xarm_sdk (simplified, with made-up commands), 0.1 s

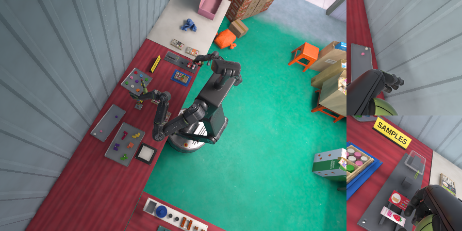R 290 -364 49, 2 13 -99, 99 17 4, 10, tips 17 29 106, 18 65 108, 6 43 74, -10 40 66, -22 39 60. L 478 325 425, 93 -33 -18, -23 -88 42, 96, tips 15 12 123, 21 -106 124, 4 -106 125, -13 -107 122, -28 -104 102. Base. Camera 52 843 1761, 7 -35 -93, -82 -55 14
right.set_servo_cartesian([289.5, -363.7, 48.9, 177.7, -7.2, 99.8])
right.set_gripper_position(90)
right.move_thumb(17.2, 28.8, 106.2)
right.move_index(17.6, 64.9, 108.1)
right.move_middle(6.0, 43.0, 74.1)
right.move_ring(-9.9, 40.0, 66.3)
right.move_little(-21.7, 38.9, 59.9)
left.set_servo_cartesian([477.7, 324.5, 424.5, 112.6, -62.8, 50.4])
left.set_gripper_position(850)
left.move_thumb(15.0, 12.0, 123.1)
left.move_index(21.1, -105.6, 124.2)
left.move_middle(4.0, -106.2, 125.3)
left.move_ring(-12.6, -106.9, 121.5)
left.move_little(-28.2, -104.4, 102.2)
base.move(0.0, 0.0, 0.0)

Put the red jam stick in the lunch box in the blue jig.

right.set_servo_cartesian([295.8, -353.3, 44.2, 177.4, -7.4, 99.9])
right.set_gripper_position(89)
right.move_thumb(17.2, 28.7, 106.2)
right.move_index(17.4, 64.5, 107.6)
right.move_middle(6.0, 43.2, 74.4)
right.move_ring(-10.0, 40.0, 66.4)
right.move_little(-21.6, 38.9, 60.0)
left.set_servo_cartesian([477.7, 324.7, 424.4, 112.5, -62.8, 50.4])
base.move(0.0, -0.1, 0.0)
